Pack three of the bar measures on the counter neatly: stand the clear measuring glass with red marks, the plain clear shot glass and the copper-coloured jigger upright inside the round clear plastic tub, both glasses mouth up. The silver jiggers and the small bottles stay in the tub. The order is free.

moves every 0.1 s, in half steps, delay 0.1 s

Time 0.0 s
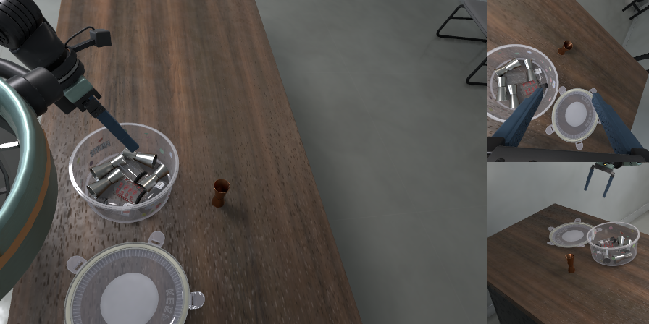C554 R469636355551586495554464424080e373616378

hold
R497506502502504499500
R491514509504512499500
R480532520510526500500
R467554533516544501500
R459568542522556499500
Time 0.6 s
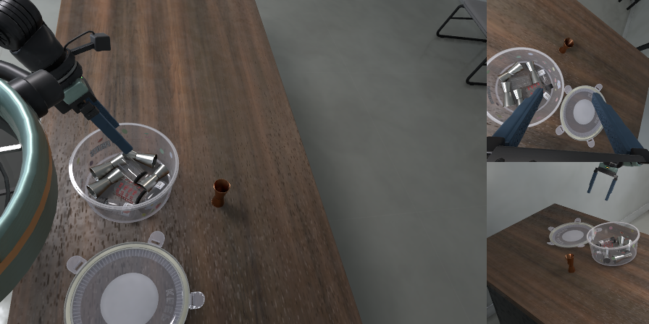C554 R466641358550586493541468415080e370620378

R454574546523562498500
R454574543523562498500
R458568540522558499500
R457570543523558498500
R452576547523564498500
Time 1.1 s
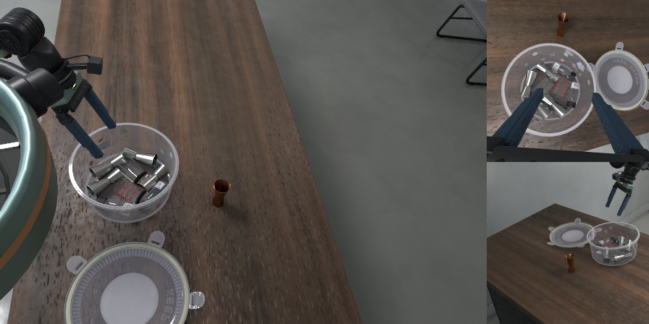C554 R453663371544588483482490402080e358642373

R459564539519554496500
R476538525512534496500
R488518511507516500500
hold
hold
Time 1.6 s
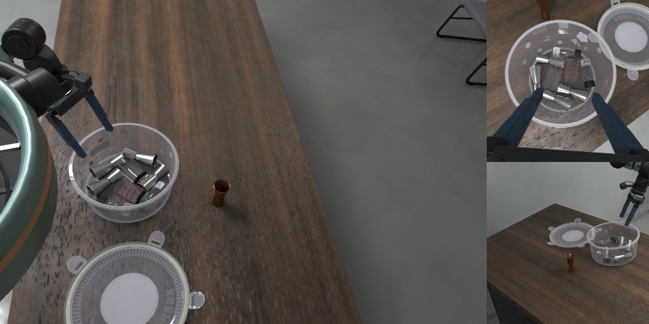C554 R447673377541589480455500411080e355647370

R500498500500500500500
hold
R502502499500500500470
R503510498
R508522494499500498500
R512540489496500495500
R514556485495500494500
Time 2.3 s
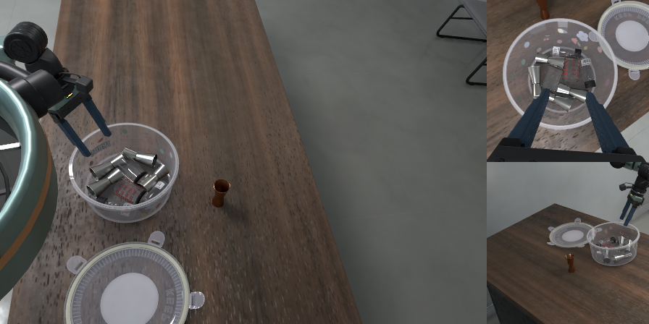C554 R448677376541589479455500411050e355651369

R517566483497500492500
R522570482498500494500e504556475
R522568482496500495500e508550477
R518562484498500497500
R513544491500500497500
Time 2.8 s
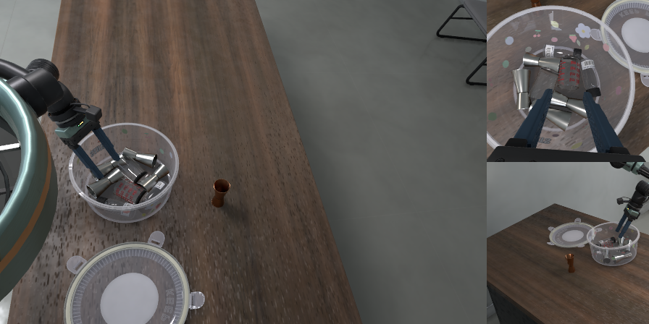C554 R453695371546585476454499411050e356664363

R510526493
R505512496
R502504499
hold
hold
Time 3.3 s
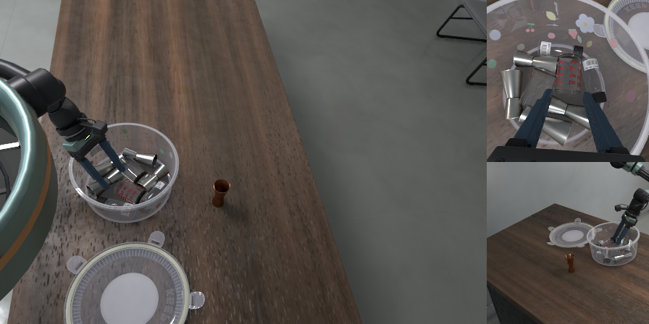C554 R455700370547585476454500411050e356666361

R503506498
R508514497
R511518495
R510520493
R510520493
R511518495
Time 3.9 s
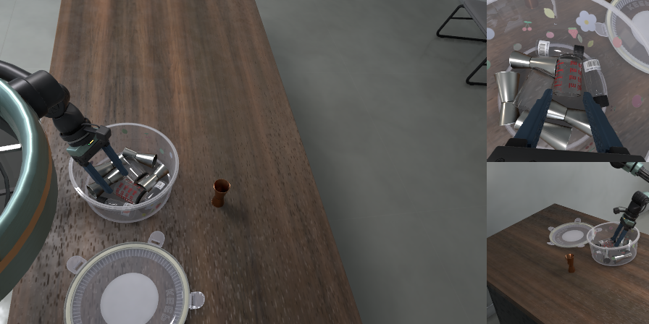C554 R457704369547585476454500411050e357667361

R510516497
R509514499
R506512498
hold
hold
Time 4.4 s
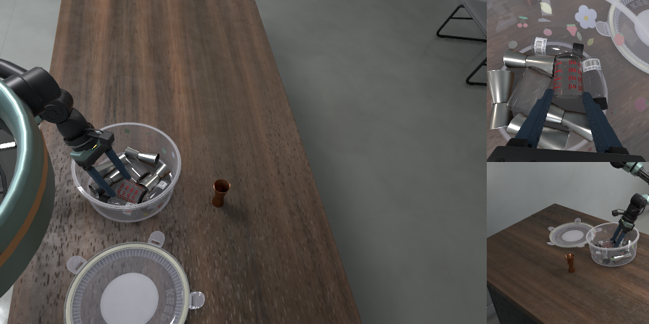C554 R458706368547585476455500411049e358668361

hold
R502502499
R498492501498500501500
R496476505497494502500
R497460507491482504500
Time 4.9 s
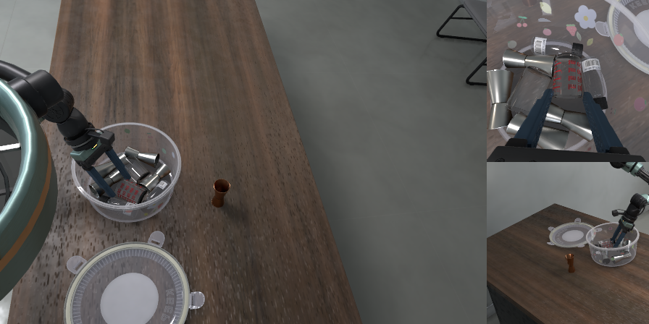C554 R458705368547585475455498411050e358667362

R505452504481464511500
R512454503471448518500
R512466506465438523500e526486518
R508480511462434522500
R508486514462430525500
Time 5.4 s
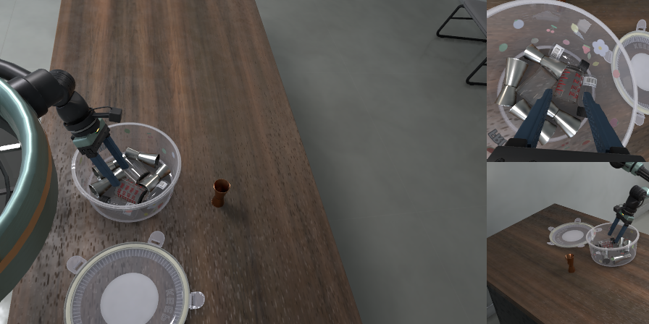C554 R460694370545586475499472404050e363663366

R508488514460428526500
R507492513462430525500
R505494514464430526500
R508494514464430526500
R508496514464430526500
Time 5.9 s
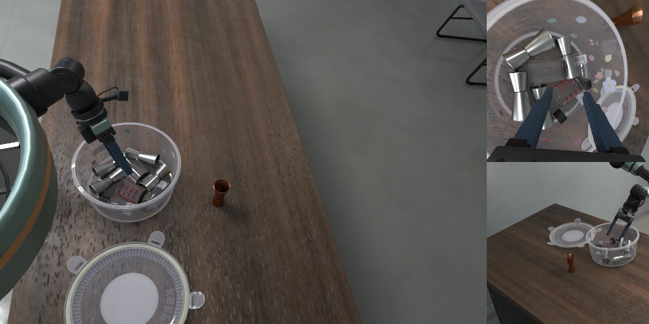C554 R462691374541587472564451441050e368659370

R508498514465430527500
R508500514464428529500
R507502513465428527500e518498504
R507502513467428529500
R508506514467428529500
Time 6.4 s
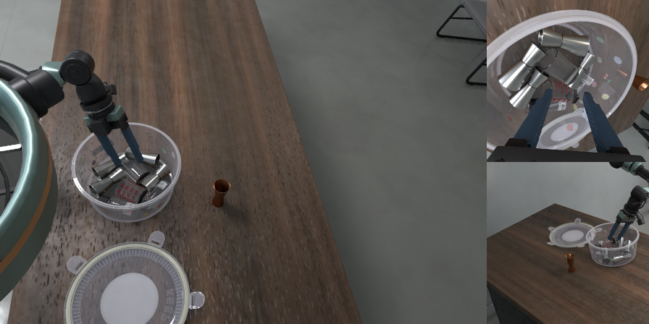C554 R463691377538587470592461505050e371657371

R506510515467430529500
R504516509469438525500
R505522506475448520500
R502520503484464516500
R501516502491478509500
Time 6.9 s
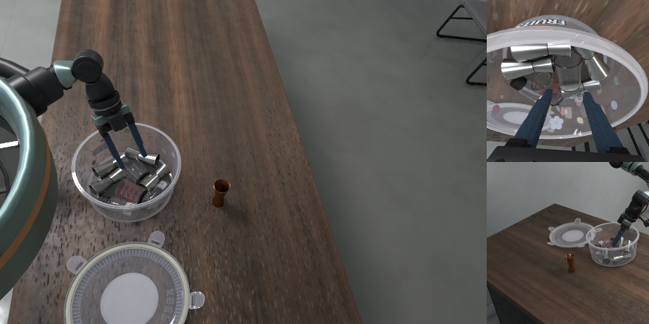C554 R465695381536587466573496568050e376657372

R501508502496490505500
R500502500
R500500500500500500500
hold
R500502500
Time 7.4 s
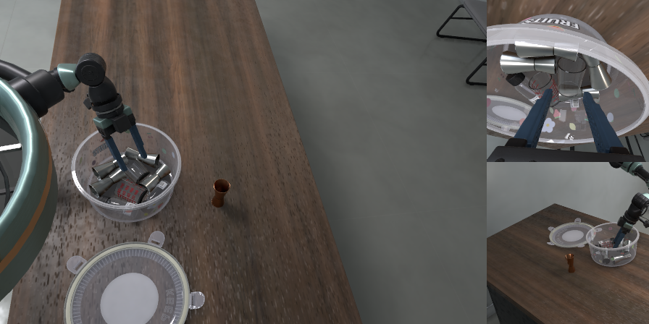C554 R465697381535587466568500573050e376657372

R500508500498500497500
R500516500496500495500
R501524502495500494500
R501530502495500494500
R503528500496500495500
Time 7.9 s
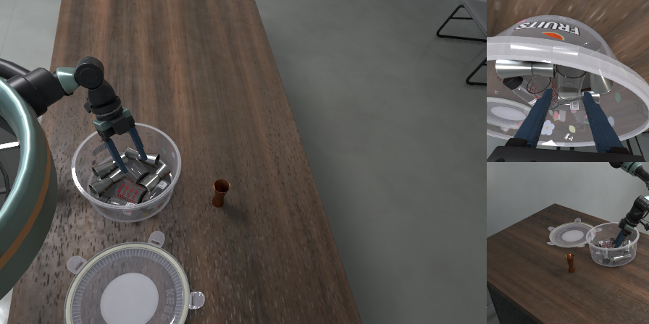C554 R465701381539585464568500573050e375661370

R503522498
R503518498
R502516499
R500514500
R498508501
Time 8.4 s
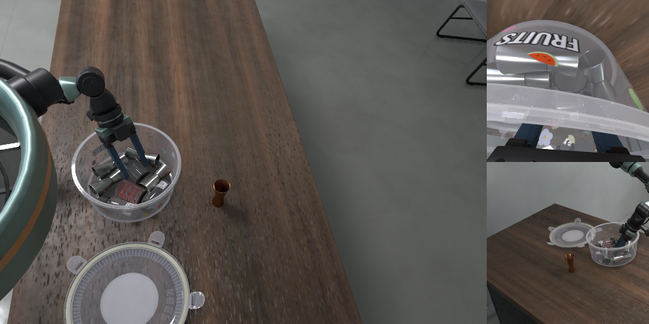C554 R466706381540584463569500573050e375663369

R498504501
hold
hold
hold
R500500500499500498496
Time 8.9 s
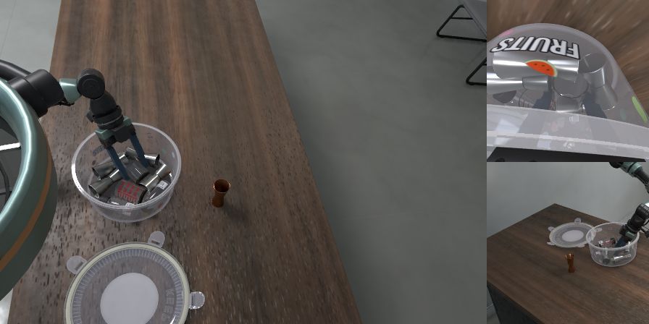C554 R466707381540584463568500573050e375663369

hold
R500500500500500500496
R500500500501500502496
hold
R500500500500500500500
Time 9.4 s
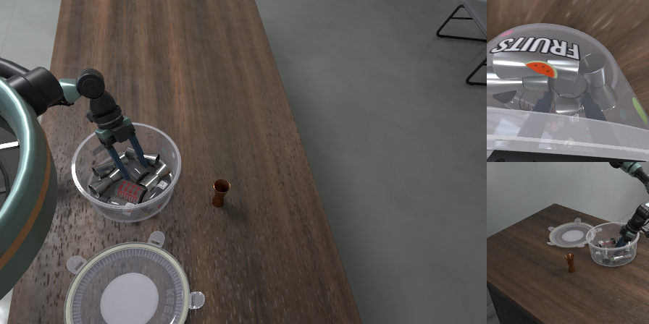C554 R466707381540584463568500573047e375663369

hold
hold
R500492500
R500482500
R500468500
R500456500
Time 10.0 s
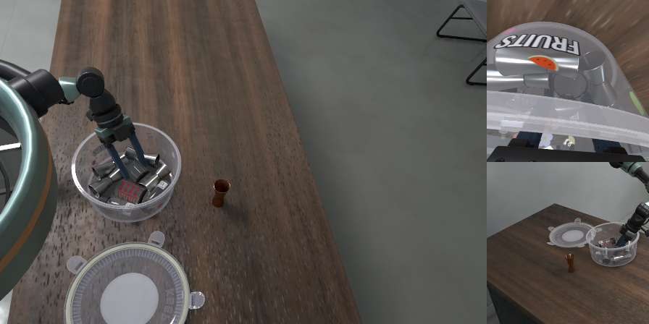C554 R466705381540584463568500573046e375662370

R500450500
R500450500e504484509
R500462500
R500478500
R500490500
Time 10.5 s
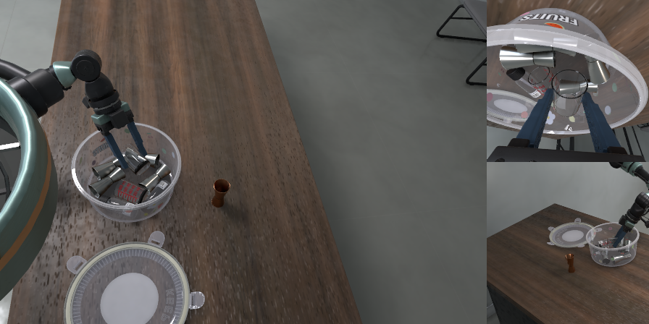C554 R466693381540584463568500573046e375658372

hold
hold
hold
R500494500505506496500
R500484500511512492500
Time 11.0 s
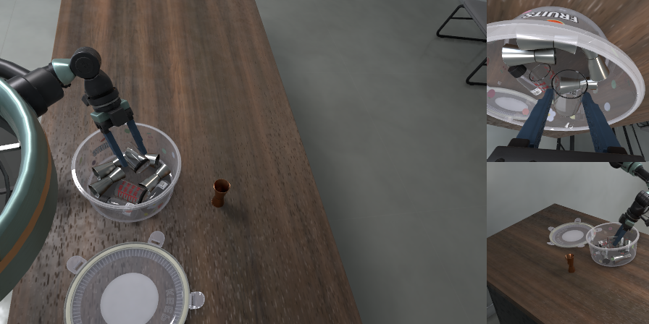C554 R466692381540584463570498572046e375657372

R501472502521524485500
R502464503531536478500
R502468503541546475500
R504476502548552475500
R505484504553556474500
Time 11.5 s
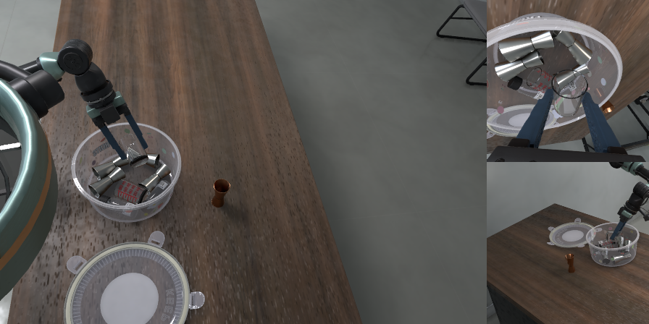C554 R466684381546586476586464536046e371655372

R505490504554556476500
R505494504556558479500
R507496503559558482500
R507498503558558485500
R507498503558556485500
